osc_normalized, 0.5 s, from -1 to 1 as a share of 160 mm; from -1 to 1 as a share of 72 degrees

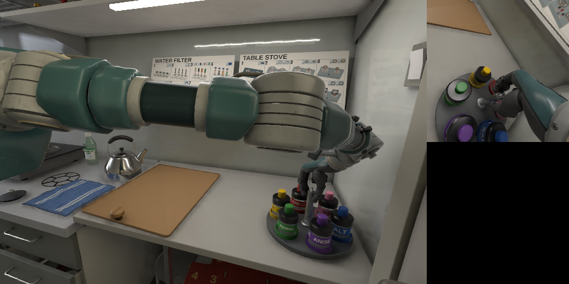R 453 -611 982, 0 0 -100, 84 54 0, 22, tips 16 28 124, 23 65 125, 6 66 125, -9 40 64, -21 39 58. Base. Camera -174 -502 1303, 92 29 -27, 31 -95 0

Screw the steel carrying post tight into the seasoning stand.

[0.002, 0.001, -0.005, 0.003, -0.001, -0.018, 0.72, -0.001, 0.028, 0.000, 0.001, -0.023, -0.002, 0.006, -0.029, 0.000, -0.003, 0.000, 0.007, -0.001, -0.001, 0.008, 0.000, 0.000, 0.000]
